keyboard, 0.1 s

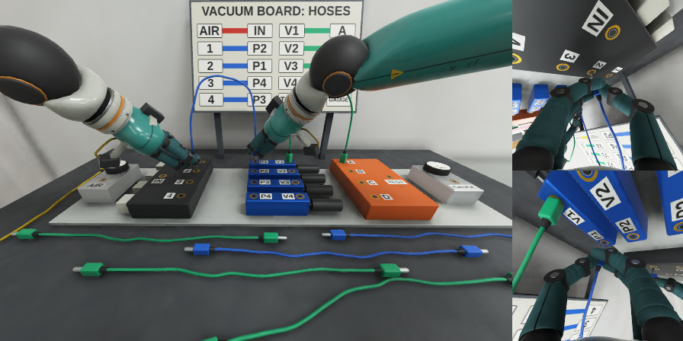R 10 163 408, -42 71 57, -61 25 -75, 0, tips 0 -7 144, 12 -1 143, -12 14 147. L -147 164 359, 37 71 60, -59 -32 74, 0, tips 0 10 144, 12 3 142, -12 -12 147. Base. Head 0 29. Camera 246, 0 48 88, 100 0 0

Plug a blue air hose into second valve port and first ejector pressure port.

R> f3 L> f3
